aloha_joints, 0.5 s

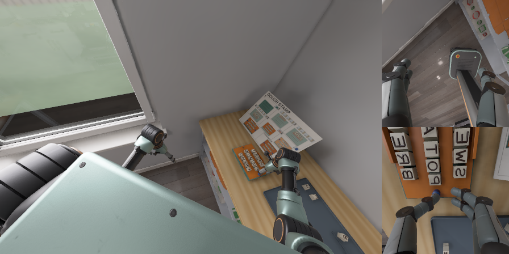R joints 17 7 67 7 -85 47, 505 -293 54, 0 0 -100, 64 -76 0, 21, tips 0 -20 145, 12 19 147, -12 19 147. L joints -17 17 122 17 -104 99, 321 291 154, 0 0 -100, 0 -100 0, 126, tips 0 75 145, 12 -74 147, -12 -74 147. Torso joints 892. Base. Camera 118 30 844, 54 23 -81, 39 -92 0
[-0.292, 0.302, 2.131, 0.299, -1.816, 1.735, 1.00, 0.000, 0.075, 0.145, 0.012, -0.074, 0.147, -0.012, -0.074, 0.147, 0.304, 0.119, 1.170, 0.116, -1.479, 0.823, 0.17, 0.000, -0.020, 0.145, 0.012, 0.019, 0.147, -0.012, 0.019, 0.147, 0.892, 0.000, 0.000, 0.000]

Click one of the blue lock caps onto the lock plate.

[-0.294, 0.305, 2.134, 0.302, -1.817, 1.737, 1.00, 0.000, 0.075, 0.145, 0.012, -0.074, 0.147, -0.012, -0.074, 0.147, 0.292, 0.118, 1.209, 0.111, -1.501, 0.829, 0.18, 0.000, -0.021, 0.147, 0.012, 0.018, 0.147, -0.012, 0.019, 0.147, 0.892, 0.000, 0.000, 0.000]
